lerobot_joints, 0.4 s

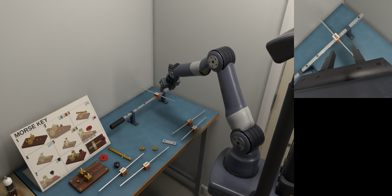R joints 24 38 77 -15 31 23, 611 -279 169, 45 -35 -82, -60 -80 0, 49. Torso joints 517. Base. Camera -30 969 994, 45 -72 -54, -85 -52 -2
{"j1.pos": 24.2, "j2.pos": 38.3, "j3.pos": 77.4, "j4.pos": -14.6, "j5.pos": 31.0, "j6.pos": 23.0, "grip.pos": 45, "t1.pos": 517.1, "forward.pos": 0.0, "left.pos": 0.0, "turn_left.pos": 0.0}

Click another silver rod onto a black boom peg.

{"j1.pos": 19.1, "j2.pos": 32.8, "j3.pos": 86.2, "j4.pos": -35.3, "j5.pos": 39.1, "j6.pos": 63.6, "grip.pos": 45, "t1.pos": 517.1, "forward.pos": -0.1, "left.pos": 0.1, "turn_left.pos": 0.0}
